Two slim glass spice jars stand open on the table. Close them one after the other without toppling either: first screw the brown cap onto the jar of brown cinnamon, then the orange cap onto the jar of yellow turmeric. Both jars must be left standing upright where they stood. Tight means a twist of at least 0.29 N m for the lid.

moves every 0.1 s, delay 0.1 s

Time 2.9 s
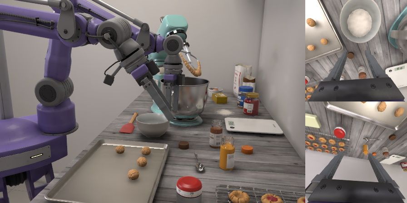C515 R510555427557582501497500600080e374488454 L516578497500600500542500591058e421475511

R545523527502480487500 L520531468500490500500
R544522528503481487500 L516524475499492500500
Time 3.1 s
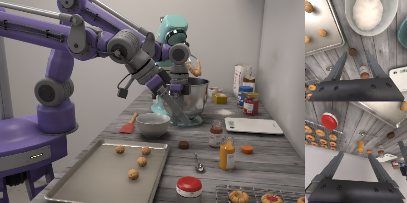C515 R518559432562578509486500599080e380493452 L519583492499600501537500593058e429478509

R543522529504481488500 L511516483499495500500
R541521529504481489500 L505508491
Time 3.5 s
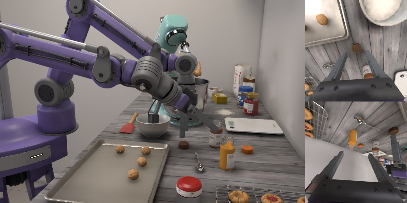C515 R538570445569564533456500590080e394509450 L524591484499600500529500596058e437482505

R521511514504490495500
R511505507502495497500
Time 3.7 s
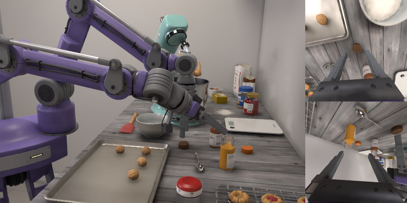C515 R544573449569559542448500585080e400519449 L524591484499600500530500596058e437482505

hold
hold
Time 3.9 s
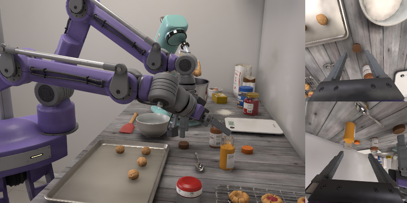C515 R546574450568558545445500584080e403525449 L524591484499600500530500596058e437482505

R500500500
hold
hold
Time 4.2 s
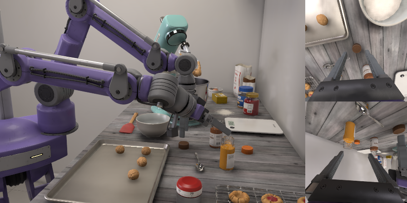C515 R546574450568557545445500584080e403525449 L524591484499600500530500596058e437482505

hold
L500507500
L500514500
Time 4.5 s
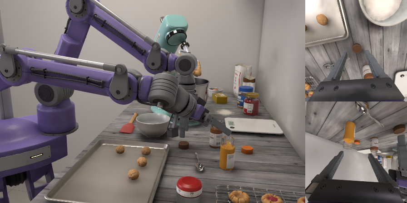C515 R546574450568557545445500584080e403526449 L524591484499600500530500596058e437482505

L501521501500499499500
R500500500 L501524501
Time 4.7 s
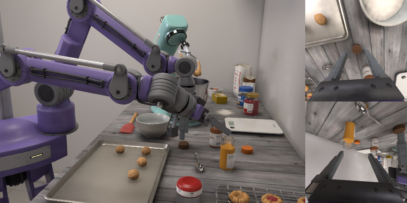C515 R546574450569557545445500584080e403526449 L524594484499600500530500596058e439483505

L500522501
L500516501
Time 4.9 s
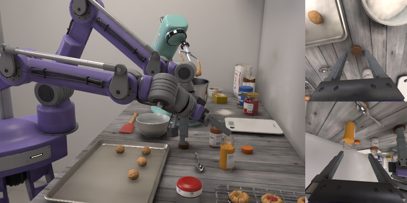C515 R546574450568557545445500584080e403525449 L524597484500600500529500596058e441484504

L500508501
L500503500
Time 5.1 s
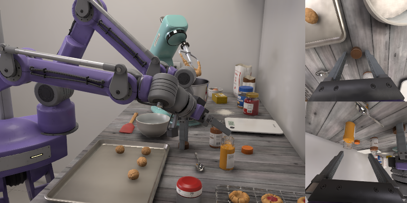C515 R546574450568557545445500584080e403525449 L524603484500600500529500596058e443485504

hold
hold
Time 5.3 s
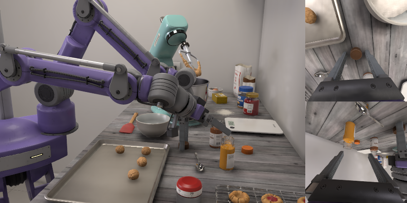C515 R546574450568557545445500584080e403525449 L524603484500600500529500596058e443486504

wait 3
L500500500500500500460
L500500500500500500460
L500500500500500500460
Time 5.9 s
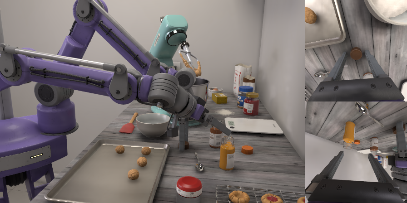C515 R546574450568557545445500584080e403525449 L524603484500600500529500596058e443486504

L500500500500500500460
L500500500500500500461
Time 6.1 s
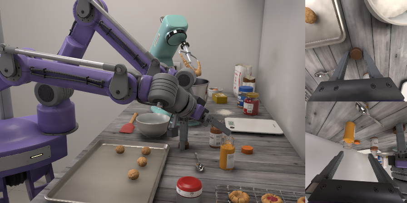C515 R546574450568557545445500584080e403525449 L524603484500600500529500596039e443486504

hold
L501494500500499500500
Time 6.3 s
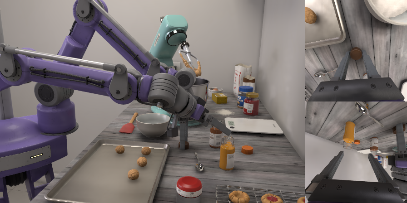C515 R546574450568557545445500584080e403525449 L524603484500600500529500596038e443486504

L502484500500498500500
R497498504 L507472502500488500500
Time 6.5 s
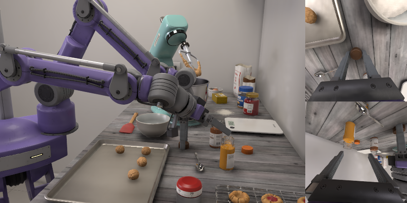C515 R546574450568557545445500584080e403525449 L525602484500600500528500596038e443485504

R491496512 L516463505500473500500
R483493524 L523459508500460500500
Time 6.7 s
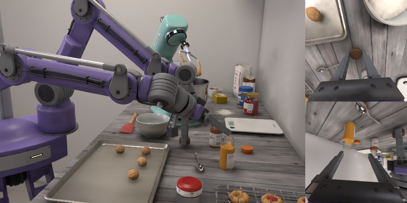C515 R546573451569557545445500584080e403524449 L526597484500600500522500598038e441484505

R476491535 L527460509500453500500
R479496542 L529462509500450500500
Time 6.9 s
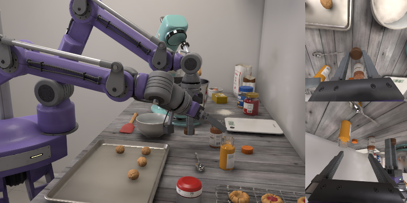C515 R543573454569557545445500584080e400517451 L529590485500600500502500600038e440483506

R490507546 L530463508500449499500
R505520542 L528470506500449499500
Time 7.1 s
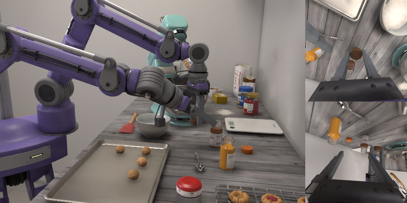C515 R537571464569557545446500584080e396509454 L537580488500600500458500591038e442484507

R520530533 L525480503500448500500
R525530522 L523489499500448500500
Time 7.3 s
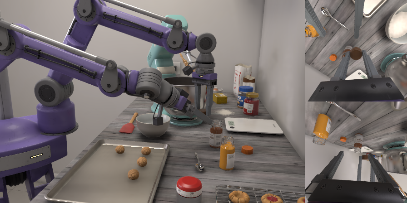C515 R538574474569557545445500584080e397509458 L543572489500600500427500569038e444485507

R520524514 L522495496500449500500
R511514508 L519499495500450499500
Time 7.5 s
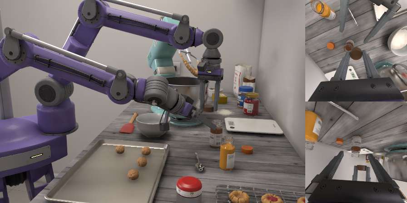C515 R543581479569557545445500584080e401517460 L548570489500600500407500536038e447488507

R505506503 L516501495500451499500
R501501500 L510503494500457500500
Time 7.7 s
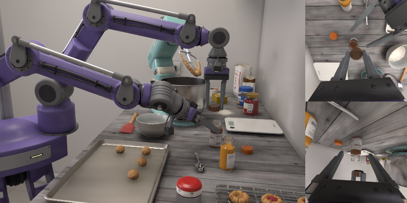C515 R546585481568557545445500584080e404521461 L552570488500600500400500500038e451490506

L502505493500468500500
L498505494500481500500
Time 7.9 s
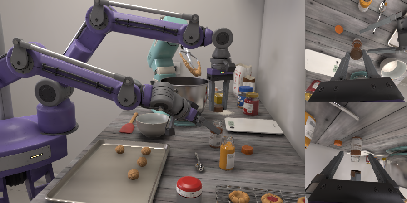C515 R546585481568557545445500584080e404522461 L554570488500600500403500475038e454492506

L497503497500492500500
hold
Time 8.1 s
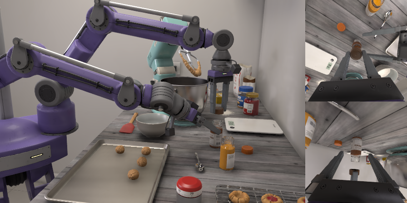C515 R546585481568557545445500584080e404522461 L554571486500600500411500454038e453492505

L500500500
L501500500500500500500
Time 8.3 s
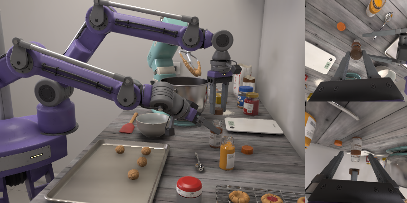C515 R546585481568557545445500584080e404522461 L554572486500600500412500452038e453492505

L500500500
hold
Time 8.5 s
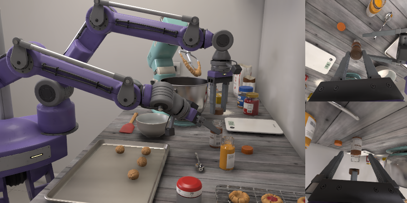C515 R546585481568557545445500584080e404522461 L554571486500600500412500452038e453492505

hold
hold
R504504503 L500504500
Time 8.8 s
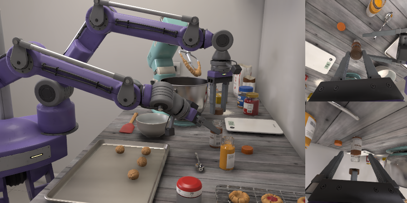C515 R546585481568557545445500584080e404522461 L554571486500600500412500452038e453492505

R508509505 L500507500
R512514508 L500509500
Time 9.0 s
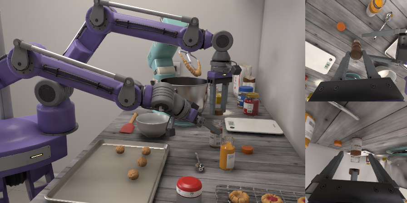C515 R547586482568557545445500584080e404522461 L554573486500600500412500452038e453492505

R514517509 L500508500
R515518510 L500505500
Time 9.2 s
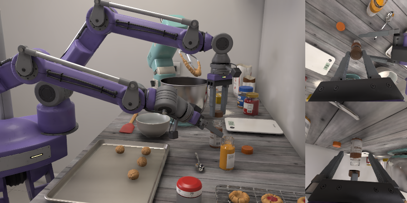C515 R550589483568557545445500584080e406527462 L554574486500600500412500452038e454492505

R514517509
R511514508
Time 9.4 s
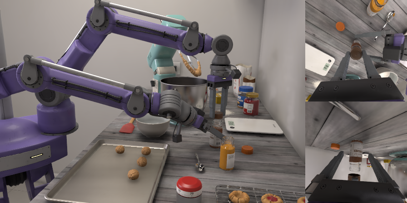C515 R553593485568558545445500584080e409533463 L554575486500600500412500452038e454493505

R508510506
R504505503
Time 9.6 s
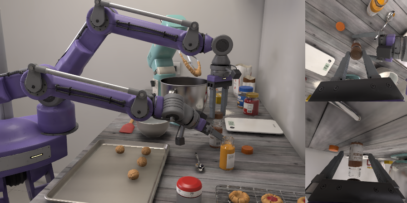C515 R555596487568558545445500584080e410539464 L554575486500600500412500452038e454493505

hold
hold
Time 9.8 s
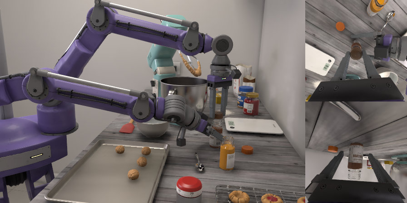C515 R556597487568557545445500584080e411542465 L554575486500600500412500452038e454493505

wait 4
R500501500500500500460
R500501500500500500460
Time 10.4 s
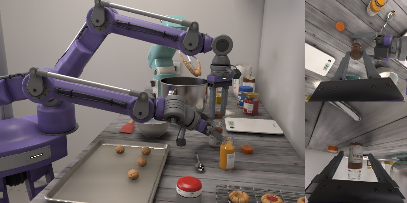C515 R556597487568557545445500584080e411542465 L554575486500600500412500452038e454493505

R500500500500500500460
R500500500500500500460
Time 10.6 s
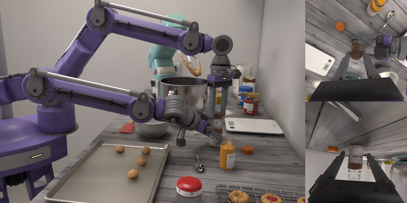C515 R556597487568557545445500584063e411542465 L554575486500600500412500452038e454493505

R500500500500500500460
R500500500500500500490
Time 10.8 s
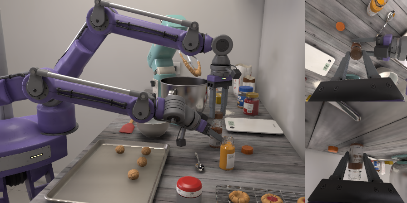C515 R556597487568557545445500584042e411542465 L554575486500600500412500452038e454493505

R500500500500500500490
R500500500500500500490
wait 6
L499503500
L499505501
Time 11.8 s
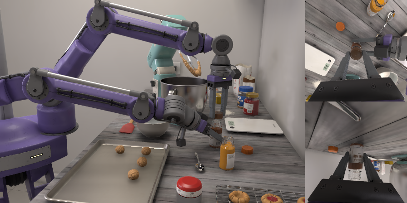C515 R556597487568557545445500584042e411542465 L554575486500600500412500452038e454493505

L499505501
L500504500
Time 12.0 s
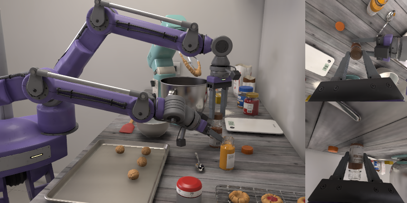C515 R556597487568557545445500584042e411542465 L553576486500600500412500452038e454493505

L500503500
L500504500
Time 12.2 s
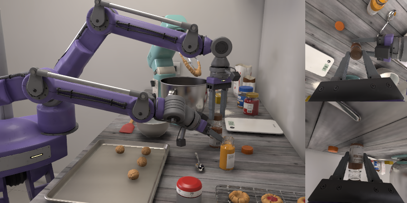C515 R556597487568557545445500584042e411542465 L553577486500600500412500452038e454493505

L500505500
L500506500
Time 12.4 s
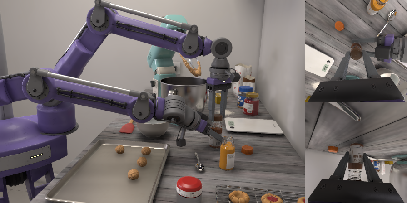C515 R556597487568557545445500584042e411542465 L553578486500600500412500452038e454493505

hold
hold
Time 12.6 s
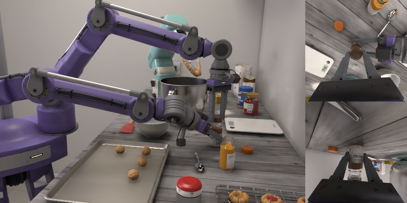C515 R556597487568557545445500584042e411542465 L553579486500600500412500452038e454493505

hold
L500502500
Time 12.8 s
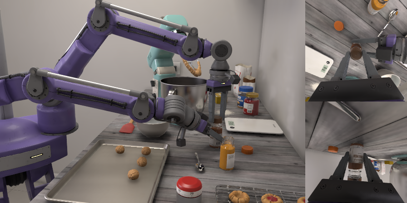C515 R556597487568557545445500584042e411542465 L553579486500600500412500452038e454493505

L500505500
L500506500
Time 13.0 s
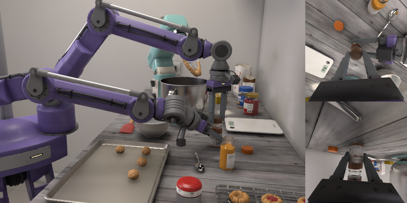C515 R556597487568557545445500584042e411542465 L553580486500600500412500452038e455493505

L500504500500502500500
L500502500500511500500
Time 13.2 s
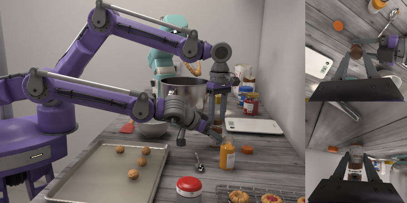C515 R556597487568558545445500584042e411542465 L553581486500600500412500452038e455494505

L500502500500524500500
L500502500500539500500
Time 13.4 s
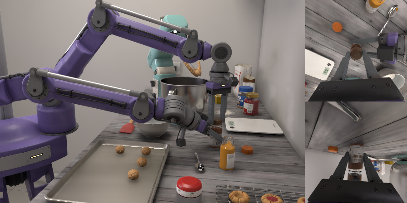C515 R556597487569557545445500584042e411542465 L553581486500600500408500462038e455494505

L500502500500551500500
L500502500500556500500
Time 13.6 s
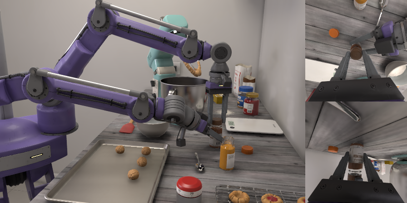C515 R556597487569557545445500584042e411542465 L553581486500600500400500493038e455493505

L500502500500557500500
L500502500500557500500
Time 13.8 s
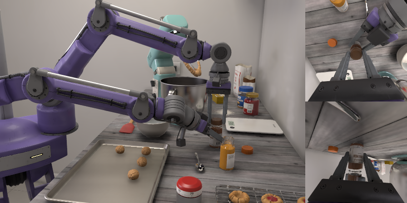C515 R556597487569557545445500584042e411542465 L553581486500600500406500533038e455493505

L500502500500557500500
L500502500500557500500
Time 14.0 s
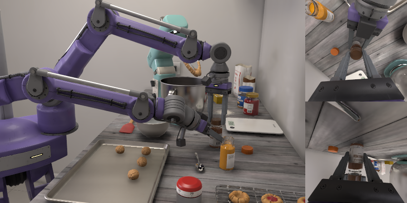C515 R556597487569557545445500584042e411542465 L553581486501600500427500568038e455493505

L500502500500557500500
L500502500500557500500
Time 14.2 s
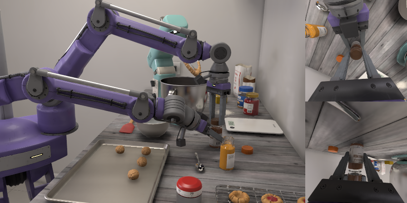C515 R556597487569557545445500584042e411542465 L553581486501600500461500592038e455493505

L500502500500557500500
L500502500500557500500
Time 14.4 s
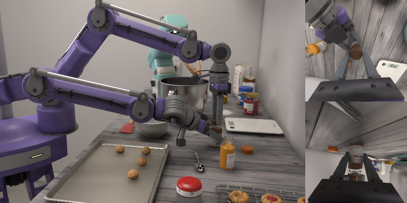C515 R556597487569557545445500584042e411542465 L553581486501600500501500600038e455493505

L500502500500558500500
L500502500500558500500
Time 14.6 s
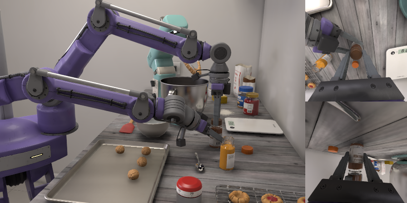C515 R556597487569557545445500584042e411542465 L553582486501600500532500595038e455493505

L500502500500557500500
L500502500500557500500
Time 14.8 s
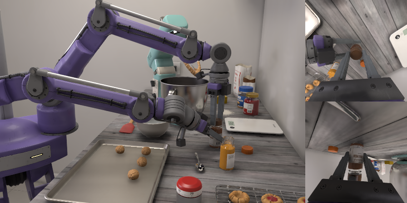C515 R556597487569557545445500584042e411542465 L553582486500600500575500566038e455493505

L500502500500557500500
L500502500500557500500
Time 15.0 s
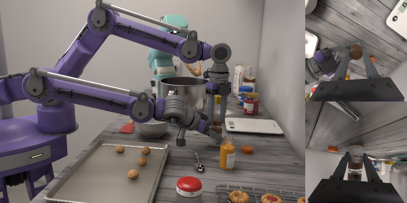C515 R556597487569557545445500584042e411542465 L553582486500600500595500531038e455493505

L500501500500557500500
L500501500500557500500
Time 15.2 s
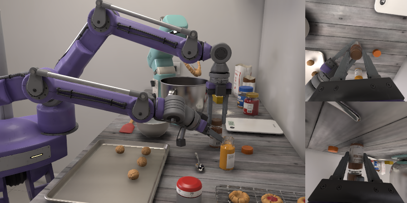C515 R556597487569557545445500584042e411542465 L553582486500600500599500490038e455494505

L500501500500556500500
L500501500500550500500
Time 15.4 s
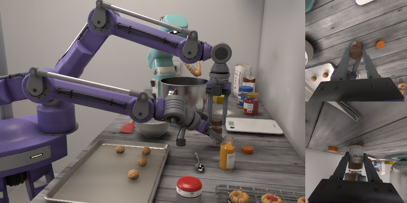C515 R556597487569557545445500584042e411542465 L553582486500600500587500450038e455494505

L500501500500541500500
L500501500500531500500
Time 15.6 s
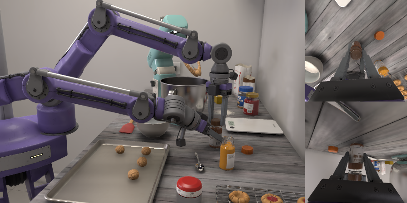C515 R556597487569557545446500584042e411542465 L553582486500600500565500424038e455494505

L500501500500523500500
L500501500500513500500
